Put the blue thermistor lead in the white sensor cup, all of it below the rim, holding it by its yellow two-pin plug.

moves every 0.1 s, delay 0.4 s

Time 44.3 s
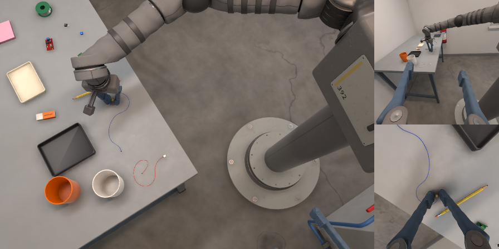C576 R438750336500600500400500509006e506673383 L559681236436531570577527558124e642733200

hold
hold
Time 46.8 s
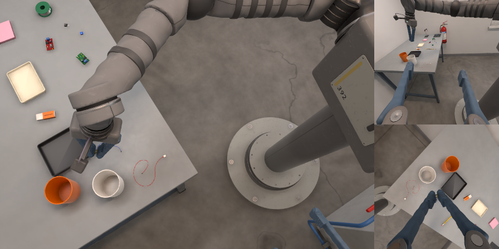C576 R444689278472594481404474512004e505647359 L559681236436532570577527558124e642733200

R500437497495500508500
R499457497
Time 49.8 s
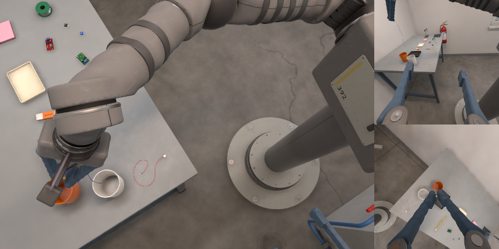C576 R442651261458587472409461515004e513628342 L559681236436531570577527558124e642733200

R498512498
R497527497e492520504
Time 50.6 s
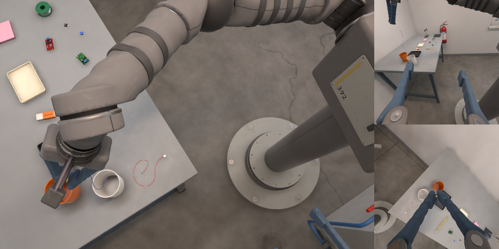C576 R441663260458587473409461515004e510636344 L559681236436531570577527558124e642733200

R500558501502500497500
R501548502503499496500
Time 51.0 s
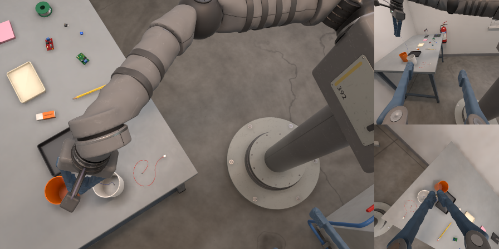C576 R439684259459587473409462515004e506648347 L559681236436531570577527558124e642733200

R501535507504500494500e501516493
R501535507504500494500
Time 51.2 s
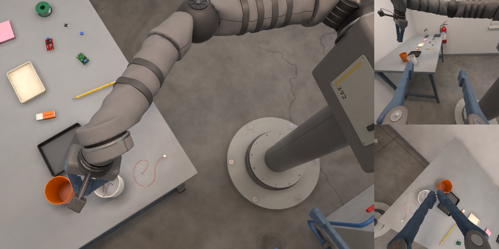C576 R439691259460588474408463515004e506653347 L559681236436531570577527558124e642733200

R500534508504500494500
R500534508504500494500
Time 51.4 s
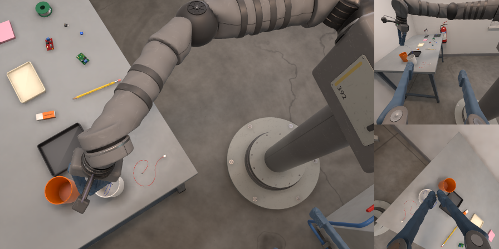C576 R440697260463589475407465513004e506655346 L559681236436531570577527558124e642733200

R500534507504500494500
R501535506504500494500
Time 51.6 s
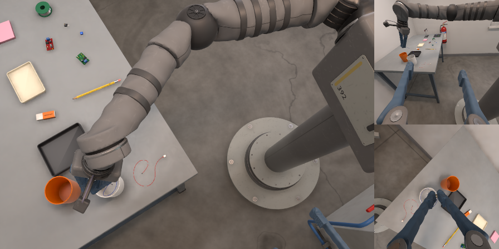C576 R440703261466591477406468513004e506657345 L559681236436532570577527558124e642733200

R501535505504500495500
R501534505504500495500
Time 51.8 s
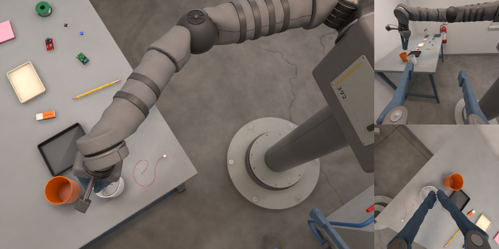C576 R440709262469593479405471512004e506660344 L559681236436532570577527558124e642733200

R501534503504500495500
R501534502504500495500
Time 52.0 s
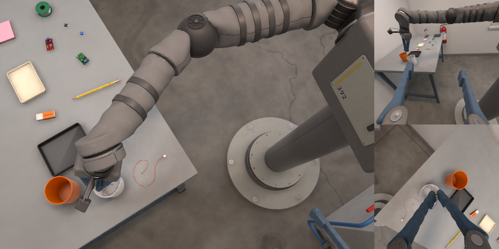C576 R440716263473595482404475511004e507662342 L559681236436532570577527558124e642733200

R500532501503500496500
R500529500
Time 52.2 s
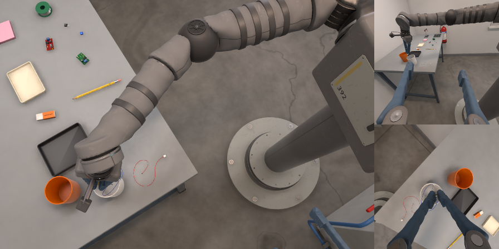C576 R440720264475595483403477511004e508663340 L559681236436532570577527558124e642733200

R500525500
R500521500
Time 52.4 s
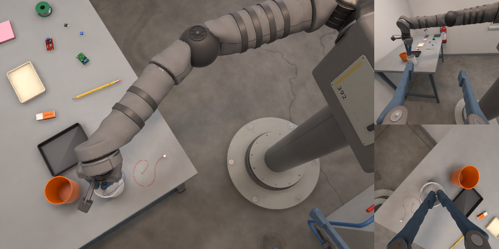C576 R440725264478596485403479510004e509665336 L559681236436532570577527558124e642733200

R500513500500500500500
hold
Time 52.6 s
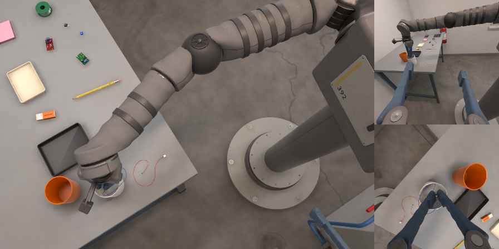C576 R440730264481597487402482510004e510667333 L559681236436532570577527558124e642733200

hold
R500501500
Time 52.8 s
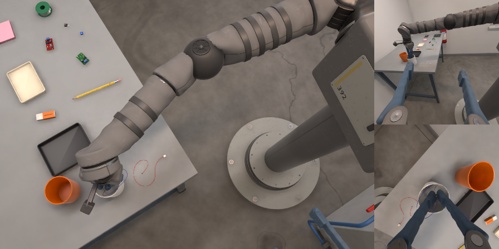C576 R440735265481597487402482510004e511669333 L559681236436532570577527558124e642733200

hold
hold
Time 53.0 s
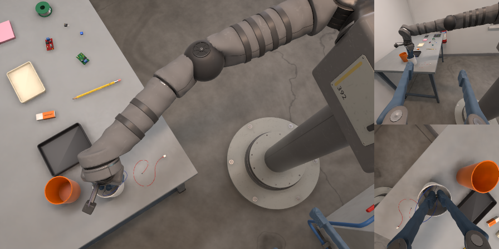C576 R440737265481597488402482510004e511670332 L559681236436532570577527558124e642733200

R500500500500500500510
R500500500500500500507
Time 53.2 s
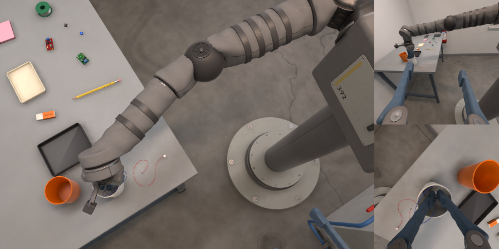C576 R440737265481597488402482510004e511670332 L559681236436532570577527558124e642733200

hold
hold
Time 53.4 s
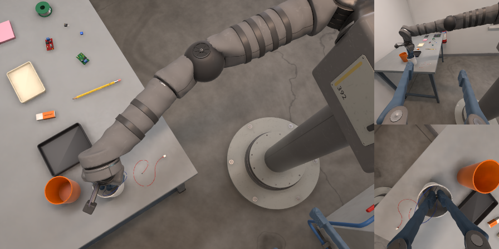C576 R440737264481597488402482510004e511670332 L559681236436532570577527558124e642733200

hold
hold
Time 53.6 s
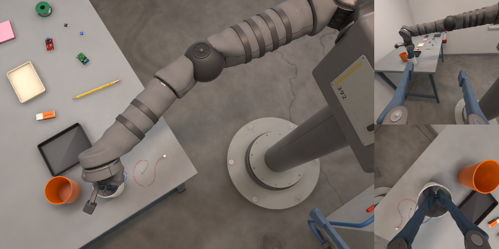C576 R440737264481597488402482510004e511670332 L559681236436531570577527558124e642733200

hold
hold
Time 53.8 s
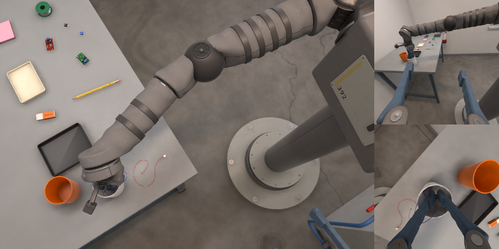C576 R440737264481597488402482510004e511670332 L559681236436531570577527558124e642733200

R500499500
R501492501
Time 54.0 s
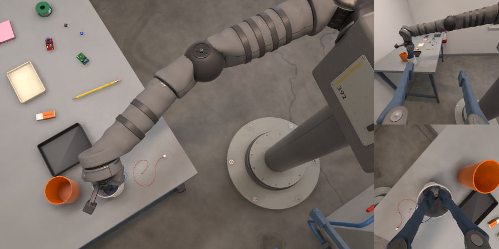C576 R440737264481597488402482510013e511670332 L559681236436531570577527558124e642733200

R502482501
R503470502
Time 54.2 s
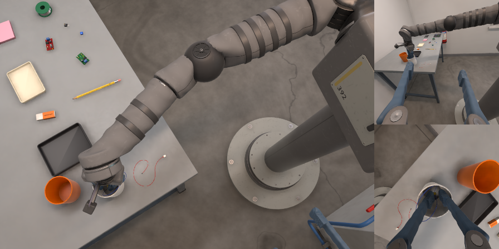C576 R440737264481597488402482510013e511670332 L559681236436531570577527558124e642733200

R505461503
R504466503
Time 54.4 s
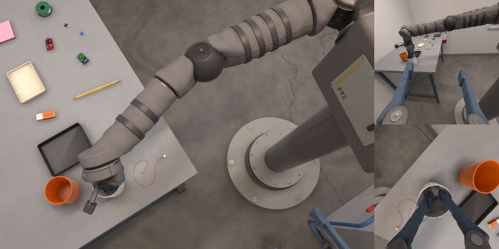C576 R440737264481597488402482510013e511670332 L559681236436531570577527558124e642733200

hold
hold
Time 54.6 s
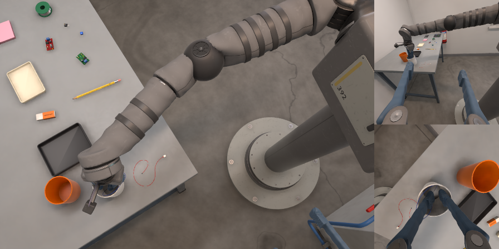C576 R440734265481597487402482510013e510668334 L559681236436531570577527558124e642733200

hold
hold
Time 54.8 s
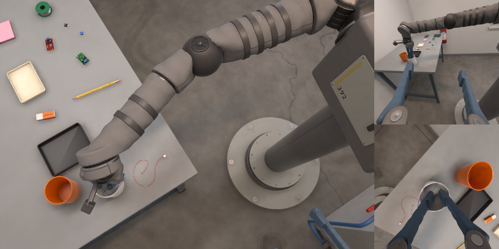C576 R441728265481597487402482510013e509664337 L559681236436531570577527558124e642733200

R502482501499500502540
R505465503497500504540e492490525
